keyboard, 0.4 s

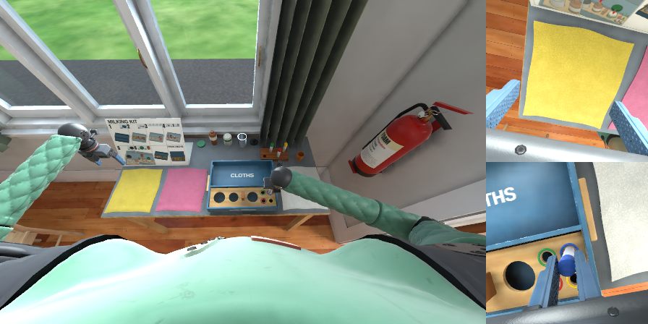R 152 773 343, 0 97 25, 100 0 1, 19. L -662 689 434, 0 100 0, 100 0 0, 110. Base. Head 0 57. Camera 901, 0 84 54, 100 0 0

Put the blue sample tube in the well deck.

R> f9 x6
